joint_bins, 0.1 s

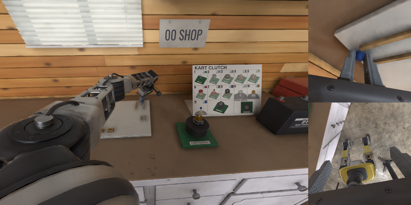R joints 136 28 -84 88 -46 115 -107, 325 -103 433, 0 0 -100, 0 -100 0, 110. L joints 73 56 -78 40 59 -80 -91, 473 650 28, -9 43 -90, -98 -20 0, 17. Torso joints 456. Base. Head 50 33. Camera 97 68 449, 54 64 -54, 77 -64 0

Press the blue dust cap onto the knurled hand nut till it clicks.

128 128 128 128 128 128 128 255 130 129 128 130 127 125 128 1 128 128 128 128 128 128
